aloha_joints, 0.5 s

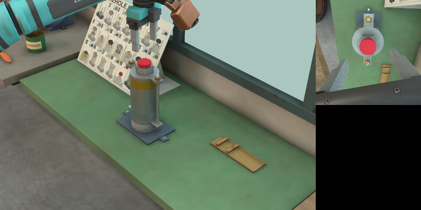R joints 13 22 55 0 103 58, 831 -176 1117, 0 0 -100, 95 32 0, 80. Camera 85 -1229 1779, 50 66 -57, 80 -60 0
[0.225, 0.380, 0.958, -0.001, 1.800, 1.020, 0.73]

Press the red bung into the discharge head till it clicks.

[0.225, 0.416, 0.826, -0.001, 1.900, 1.020, 0.73]
